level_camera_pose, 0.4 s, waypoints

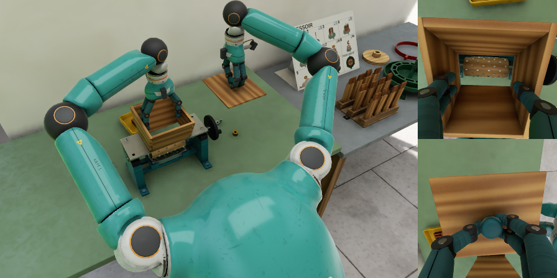R 75 646 937, 1 100 0, 49 -1 -87, 12, tips 0 -12 144, 12 19 146, -12 15 145. L -150 689 804, 0 100 0, 88 0 47, 94, tips 0 52 150, 12 -60 150, -12 -59 150. Base. Camera 921, -1 70 71, 100 1 0
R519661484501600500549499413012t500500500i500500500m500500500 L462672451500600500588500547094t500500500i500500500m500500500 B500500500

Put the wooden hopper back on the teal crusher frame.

R519661484501600500549499413000t500516493i500479491m500485493 L462674451500600500588500547126t500522494i500483494m500484495
